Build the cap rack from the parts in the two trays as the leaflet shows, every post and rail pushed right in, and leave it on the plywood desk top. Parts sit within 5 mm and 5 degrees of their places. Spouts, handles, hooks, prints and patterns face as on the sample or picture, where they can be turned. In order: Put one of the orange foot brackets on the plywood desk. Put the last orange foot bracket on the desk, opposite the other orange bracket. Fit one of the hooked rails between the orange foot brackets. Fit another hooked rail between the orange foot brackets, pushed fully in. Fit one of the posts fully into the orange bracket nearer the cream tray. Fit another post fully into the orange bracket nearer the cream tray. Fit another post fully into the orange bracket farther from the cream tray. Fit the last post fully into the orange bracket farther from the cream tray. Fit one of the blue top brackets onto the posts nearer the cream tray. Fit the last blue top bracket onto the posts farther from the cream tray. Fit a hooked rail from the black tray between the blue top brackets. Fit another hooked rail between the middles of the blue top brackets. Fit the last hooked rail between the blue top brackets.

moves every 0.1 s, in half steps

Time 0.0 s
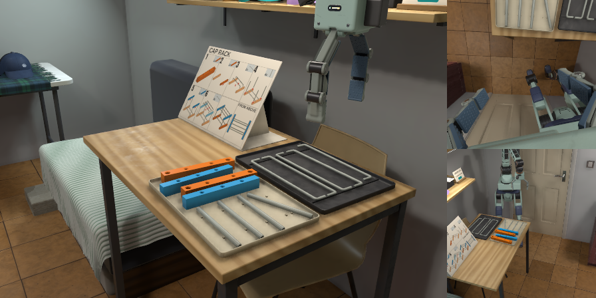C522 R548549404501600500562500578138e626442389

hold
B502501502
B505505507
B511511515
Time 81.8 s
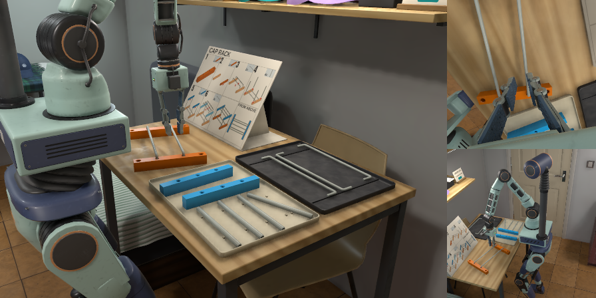C522 R466604543504600498591498542024e464457502

R591494432493484493500
R591496429491484492500
R590498426490484490500
R590498423489484488500
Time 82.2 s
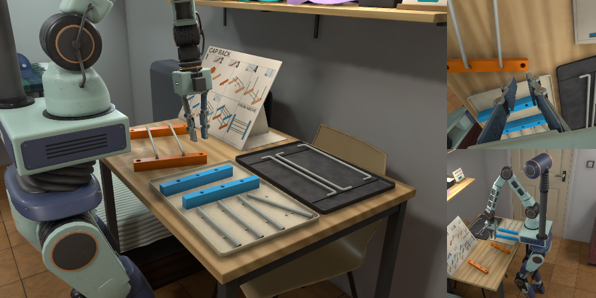C522 R486603528510599493585495553024e469456493

R586500421487484486500
R586504421486484485500
R587506420484484484500
R586508418484484484500e515510496
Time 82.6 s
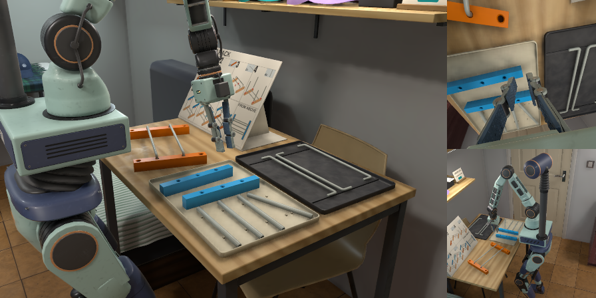C522 R505604510521597485577493564024e471456490

R583510416483486483500
R578512415479486481500
R569512414476484481500
R564514408473484479500
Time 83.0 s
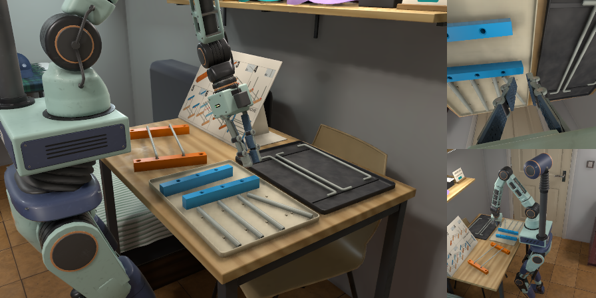C522 R521607491535590474568495573024e475459491

R552518404474486477500
R541518409474486477500e542542517
R529514420476488478500
R518512435481492482500
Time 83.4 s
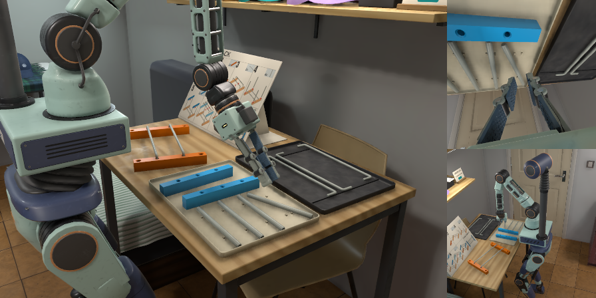C522 R529611472550578463560499580024e483467495

R510508465488496489500
hold
R500500500
hold
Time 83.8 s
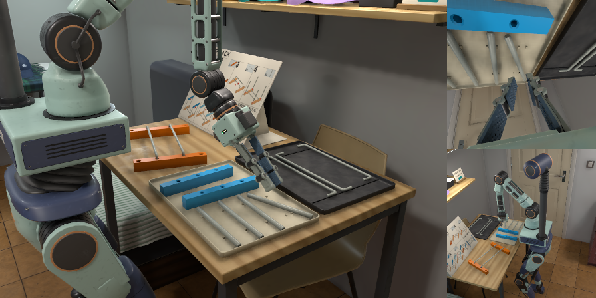C522 R530611469553575461559500580024e485470496

R498504499
R499518502
R499532502
R502538501
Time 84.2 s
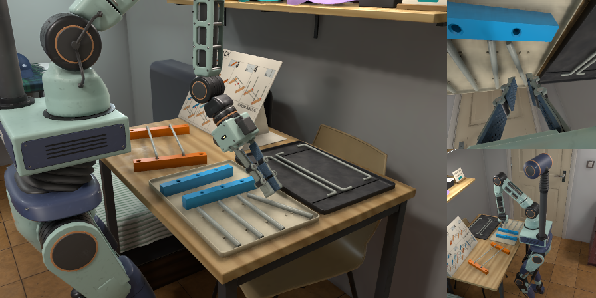C522 R529616469553575461559500580024e488474497

R500538500
R500532500
R500520500
R500510500
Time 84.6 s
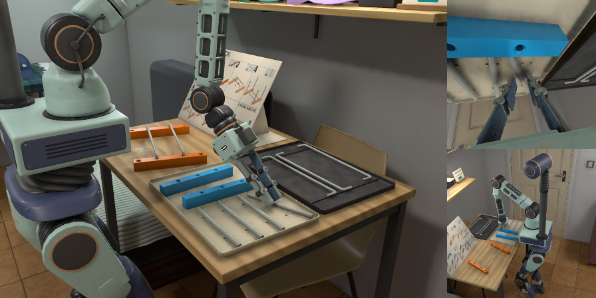C522 R529622469553575461560500580024e492480499

hold
hold
hold
R500500500500498500476
hold
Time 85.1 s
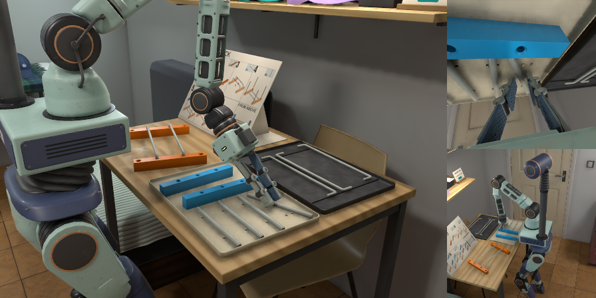C522 R529622469553575461559500581022e493481498

R500500500500500500500
hold
hold
hold
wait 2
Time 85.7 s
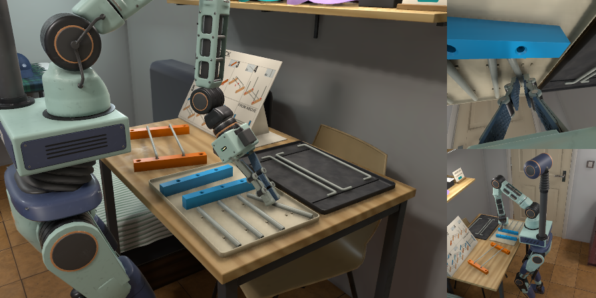C522 R529622469553575461559500581011e493481498

R500484500
R500468500
R501456503
R503448507
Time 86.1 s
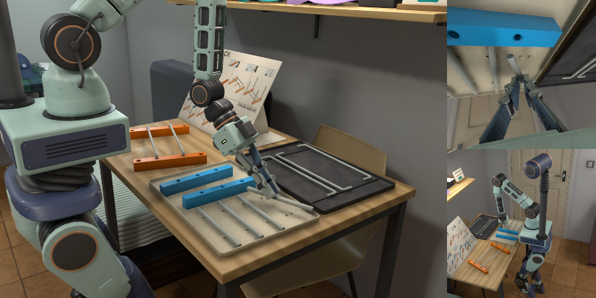C522 R529616470553575461559500581011e489475497

R509436518502500501500
R514428536502502504500
R508426555504502508500
R500424570508502510500
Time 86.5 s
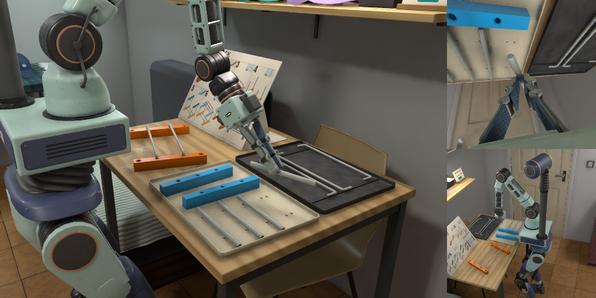C522 R532601477551578462559500580011e475461495

R478430574513500516500
R455434576517500521500
R434444574520500524500
R420454569522500528500
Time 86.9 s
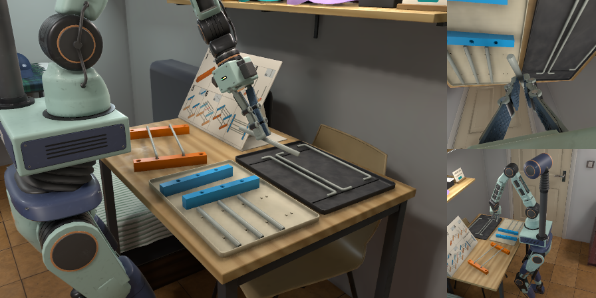C522 R523586493540587472560498580011e460449486

R411466565525502534500
R406474561527502538500
R409486561531500543500
R416496561533500547500
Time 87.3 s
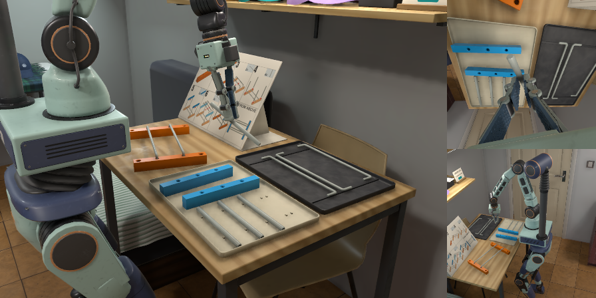C522 R504580507516598490561498580011e451444475

R429508563537500552500
R446516560538500553500e576524460
R463522557541500553500e607544450
R474526552541502553500
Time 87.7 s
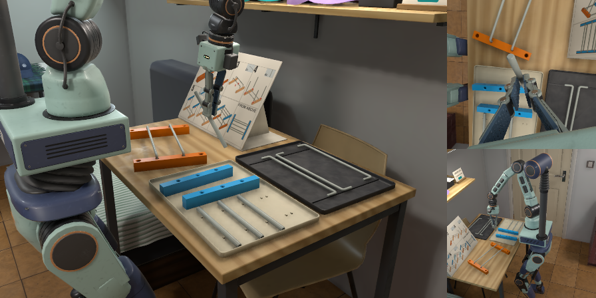C522 R492582520479596517561499579011e465448468

R480530547542502556500
R484532540538500553500
R489528529532500544500
R492522521528502534500
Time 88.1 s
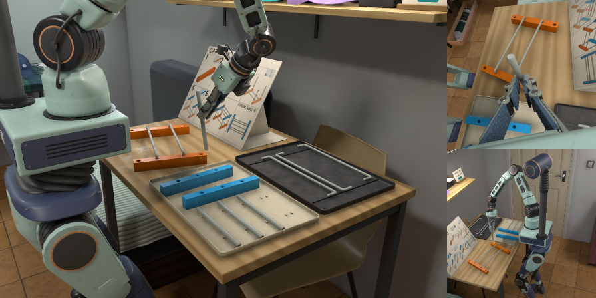C522 R489588530447574540561501579011e491468457

R495512511516502519500
hold
hold
hold
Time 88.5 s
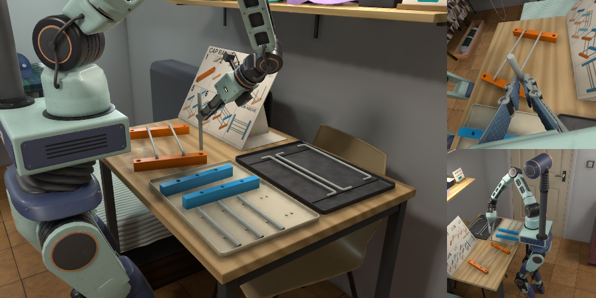C522 R488589531441567546562500579011e496475453

R501512498499500502500
R499522497
R498526499
R500524500498500499500
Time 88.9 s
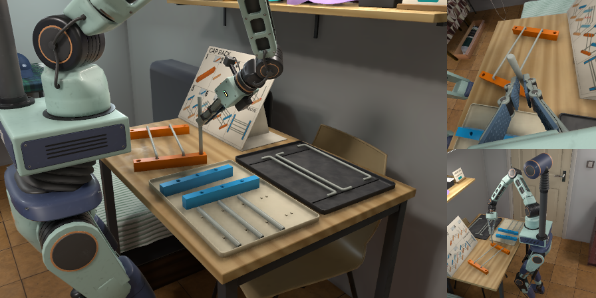C522 R488593531441566546562501579011e498477453

R501524498497500498500
R504530498
R504534498498500496500
R503530499496500495500
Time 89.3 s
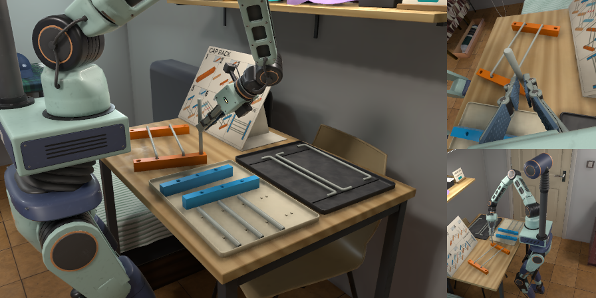C522 R488597531441567545561501579011e501481454

R501520498
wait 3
R500504500498500499500
hold
R500502500
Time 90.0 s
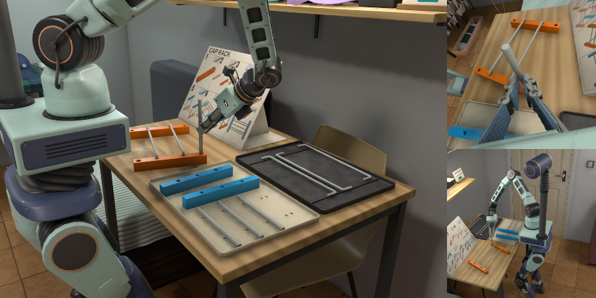C522 R489599531442568545561501579011e501481454

R500502500500500500500
hold
hold
R500498500500500500500
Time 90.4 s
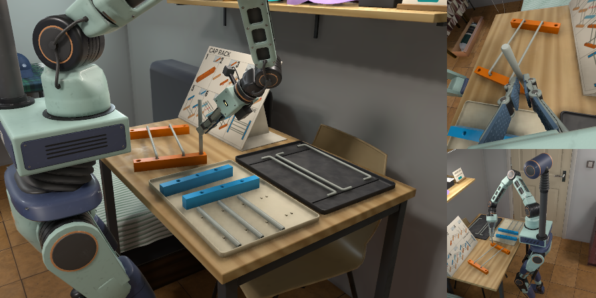C522 R489599531442568545561501579011e501481454

R500496500501500503500
hold
R500498500
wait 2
R499504502502500501500
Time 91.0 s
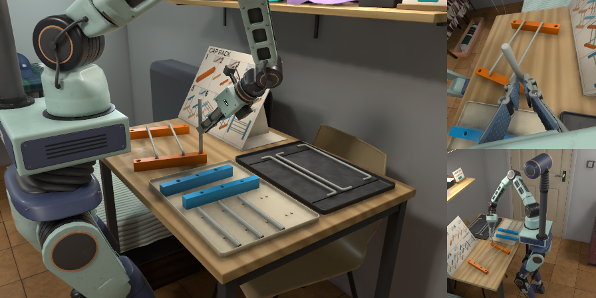C522 R489598531441567545561501579011e501481454

R498510503
R498514503
R500518500
R501524498
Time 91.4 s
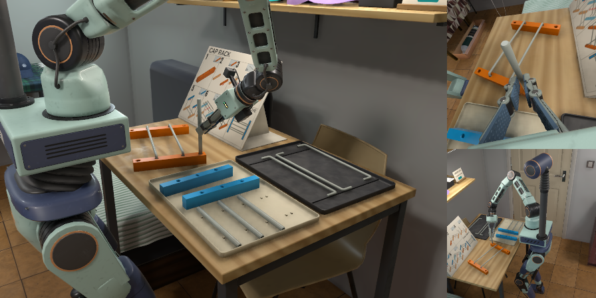C522 R488600531440566546561501579011e502484454

R501528498497500498500
R501532498
R501536498496500495500
R504534498
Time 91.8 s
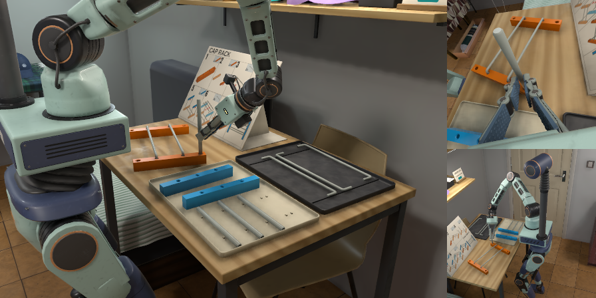C522 R488605531440566545561501579011e504487454

R503528499496502495500
R503520499
hold
hold
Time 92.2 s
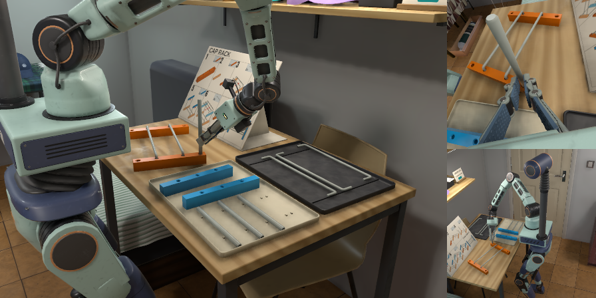C522 R488608531442567545562501579011e505488455

hold
R501504498498500499500
R500502500500500500500
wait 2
R500502500500500500513
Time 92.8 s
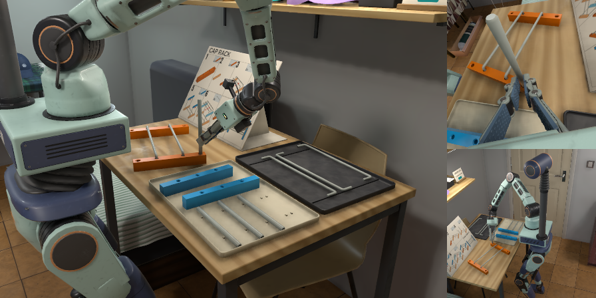C522 R488608531441567545562501579011e505488455

hold
hold
hold
R500486500
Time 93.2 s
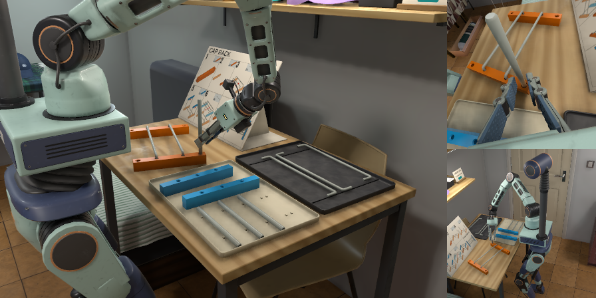C522 R488608531441567545562501579024e505488455

R500462500
R500438500
R500424500e461440500
R500416500
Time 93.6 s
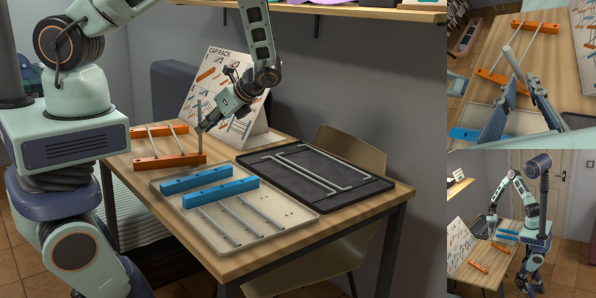C522 R488596531442568545562501578024e499479454

R500412500
R497412501
R495420504
R493434507
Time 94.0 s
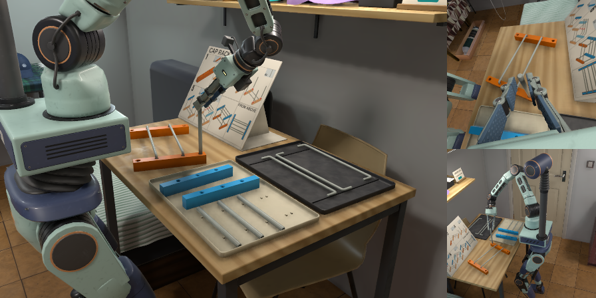C522 R488578531442568545562501578024e489466453

R489452509
R489472509
R494488505
hold
